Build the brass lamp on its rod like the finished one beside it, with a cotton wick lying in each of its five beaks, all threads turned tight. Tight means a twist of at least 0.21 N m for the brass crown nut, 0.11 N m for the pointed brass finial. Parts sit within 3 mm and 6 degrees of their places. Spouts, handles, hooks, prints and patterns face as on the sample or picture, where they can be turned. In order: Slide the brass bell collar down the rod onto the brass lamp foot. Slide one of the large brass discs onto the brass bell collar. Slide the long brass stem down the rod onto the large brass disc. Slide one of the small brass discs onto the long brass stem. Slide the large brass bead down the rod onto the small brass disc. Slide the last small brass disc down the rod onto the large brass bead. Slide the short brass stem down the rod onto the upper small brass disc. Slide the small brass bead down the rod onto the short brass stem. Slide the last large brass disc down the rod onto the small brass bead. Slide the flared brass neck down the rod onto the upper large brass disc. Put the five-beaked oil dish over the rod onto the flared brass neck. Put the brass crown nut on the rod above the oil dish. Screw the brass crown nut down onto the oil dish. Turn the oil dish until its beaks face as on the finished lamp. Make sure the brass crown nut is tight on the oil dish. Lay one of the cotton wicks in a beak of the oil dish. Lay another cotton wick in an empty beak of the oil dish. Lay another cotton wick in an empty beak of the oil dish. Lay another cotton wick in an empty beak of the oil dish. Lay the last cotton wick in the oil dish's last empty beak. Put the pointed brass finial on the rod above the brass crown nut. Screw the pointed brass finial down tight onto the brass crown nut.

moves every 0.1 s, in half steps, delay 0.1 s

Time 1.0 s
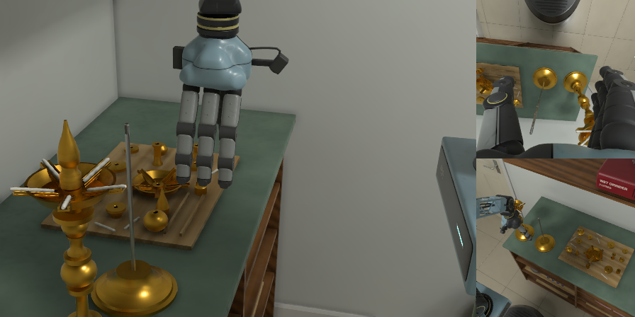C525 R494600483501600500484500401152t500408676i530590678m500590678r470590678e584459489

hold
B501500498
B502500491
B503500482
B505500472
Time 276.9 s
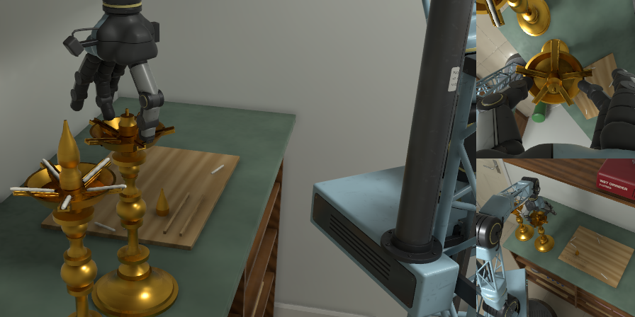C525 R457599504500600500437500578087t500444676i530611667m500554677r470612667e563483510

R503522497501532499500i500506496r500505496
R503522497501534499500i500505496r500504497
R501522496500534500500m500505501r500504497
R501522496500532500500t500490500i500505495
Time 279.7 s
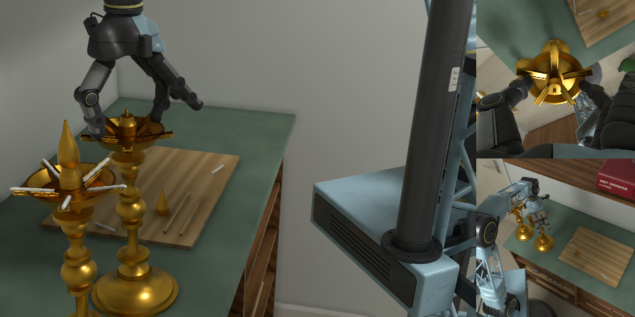C525 R457599504500600500576500565089t500444675i530623659m500556677r470621661e563483506

hold
Rt500498500
Rt500499500m500498500r500501499
Rt500499500m500500501r500501500
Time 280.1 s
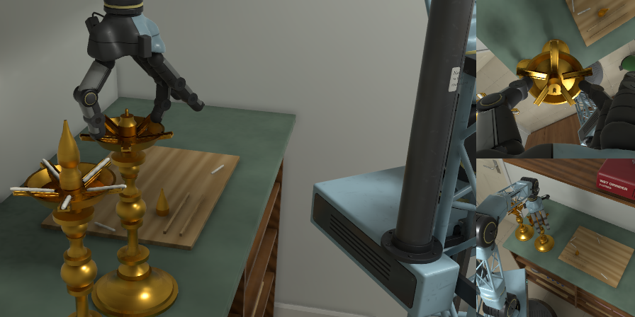C525 R457599503500600500577500564089t500444675i530623659m500556677r470620661e563483506

Rm500501500
Rr500501499
Rt500497500m500501500
Rt500496501m500502501
Rt500491501m500506502
Rt500486501i500501499m500511502r500502499
Rt500480500m500516502r500503498
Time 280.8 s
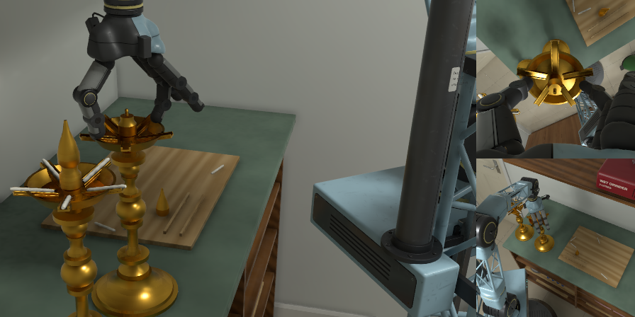C525 R457599503499600500577501564089t500444675i530623659m500556676r470621660e563482506

Rt500477499m500523501
Rt500476498i500502498m500528500r500502498
Rt500487499m500532498
Rt500495501i500503497m500513499
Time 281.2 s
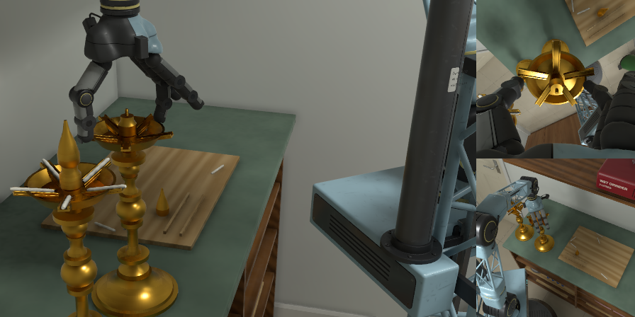C525 R457600503501600501577498564128t500423675i530622659m500574678r470624658e562483505

R503498500499500501500t500501501m500496500
Rt500503501m500490502
Ri500504496m500491501
hold
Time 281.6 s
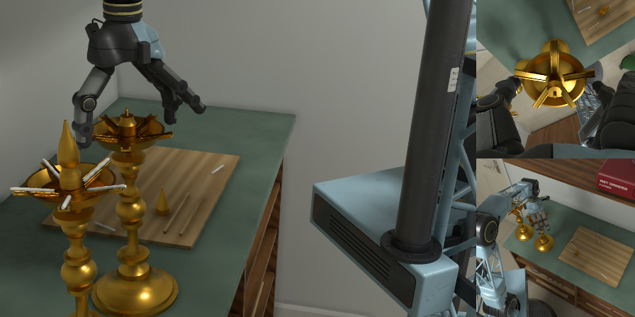C525 R457601503500600500577500564139t500420676i530622659m500582677r470625657e562483506

R500500500
hold
R500500500
R500496500
R500488500
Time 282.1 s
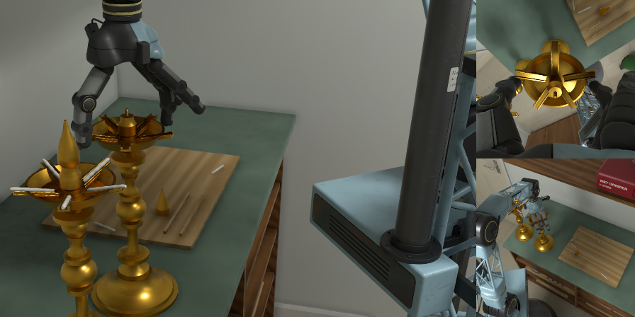C525 R457601503500600500577500564134t500420676i530622659m500578678r470625657e562483506

R500478500
R503468500
R503468500
R500476500
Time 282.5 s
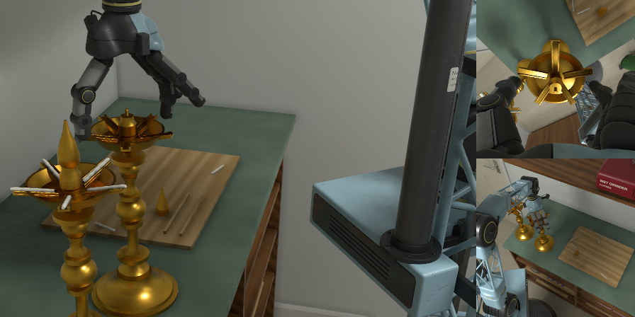C525 R457596503500600500577500564134t500420676i530622659m500578678r470625657e565482506

R499486501
R500494500
hold
hold
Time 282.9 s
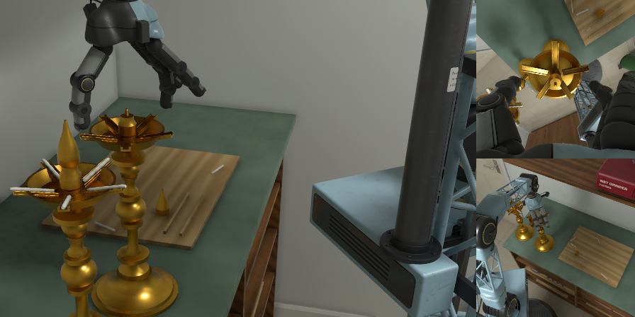C525 R457593503500600500577500564134t500420676i530622659m500578678r470625657e565482506

R500500500
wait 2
R500500500500498500500
R500500500500488500500
R501500501500476500500
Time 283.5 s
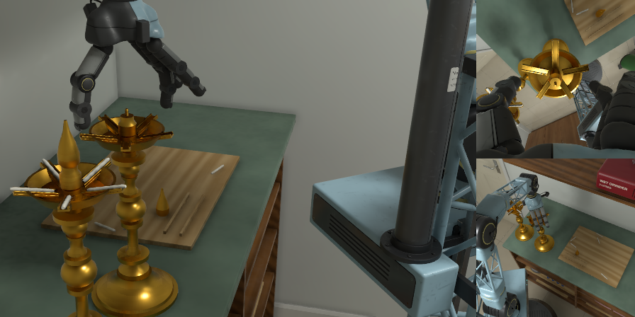C525 R457593503500600500576500565134t500420676i530622659m500578678r470625657e565482506

R501500501500456500500
R501500501500438500500
R500500500500428500500
R500500500500426500500
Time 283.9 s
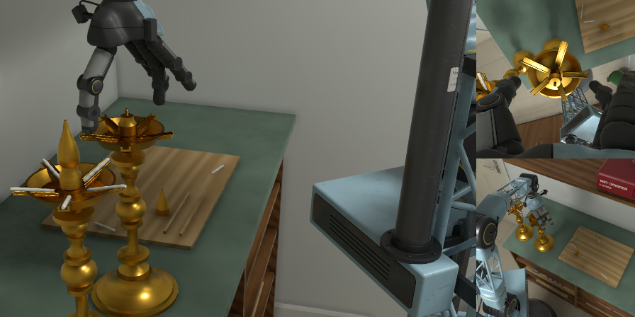C525 R457593503500600500547500588134t500420676i530622659m500578678r470625657e565482507

R500500500500426500500
R500500500500428500500
R501500501500428500500
R501500501500432500500
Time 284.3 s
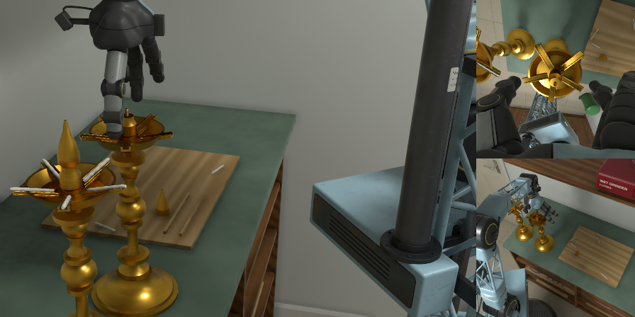C525 R457593503500600500495500600134t500420676i530622659m500578678r470625657e565482508

R501500499500448500500
R501502499500466500500
R500508500500484500500
R501518501e496502493
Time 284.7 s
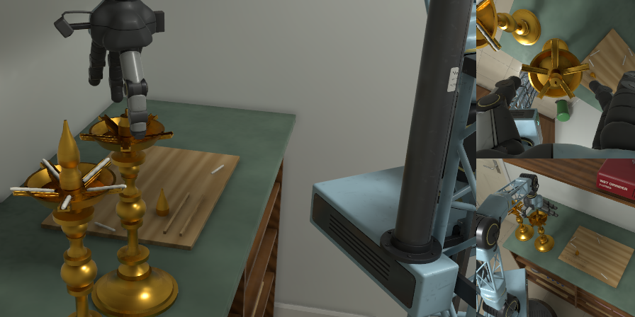C525 R457593503500600500461500592134t500420676i530622659m500578678r470625657e564482509

R500526500500500500500
R501530499
R500528503
R500522503
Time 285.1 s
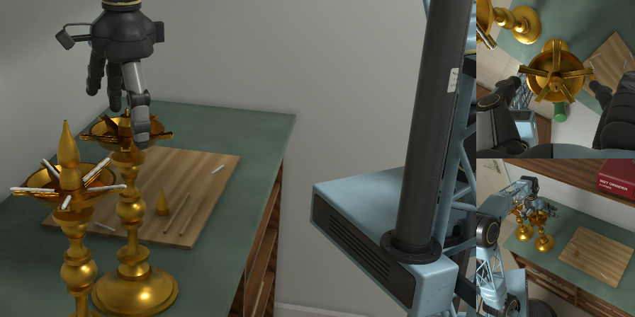C525 R457598503501600500460500592134t500420676i530622659m500578678r470625657e563483508

R500512500
hold
hold
hold
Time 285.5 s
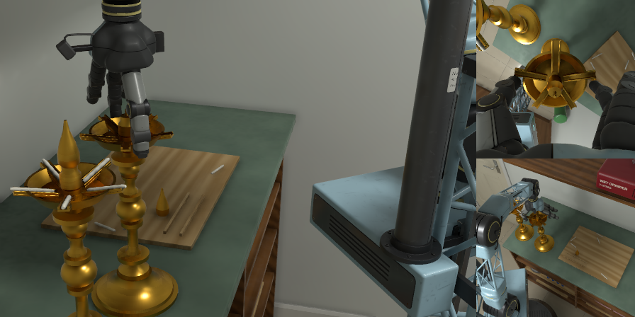C525 R457601503500600500461500592134t500420676i530622659m500578678r470625657e562483508

Rt500502500i500503498m500496500
Rt500505500m500493500
Rt500508500m500490500
Rt500510500m500495500
Rt500507500m500495500
